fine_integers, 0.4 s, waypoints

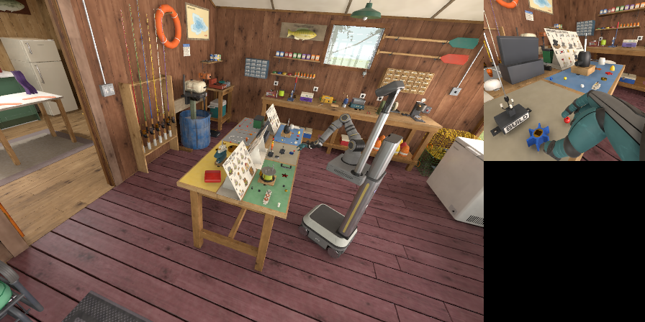R 532 90 70, 50 50 -71, 71 -71 0, 29, tips 13 10 105, 13 68 106, 5 36 62. Base. Camera -356 1802 998, 59 -61 -52, -68 -73 8
53242,9022,6959,-24576,-10220,-10148,2940,1293,1043,10477,1265,6841,10585,492,3645,6180,0,0,0

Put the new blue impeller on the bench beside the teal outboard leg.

53995,9807,5901,-24577,-10218,-10154,3220,1287,876,10462,1207,6995,10560,491,3586,6210,0,0,0
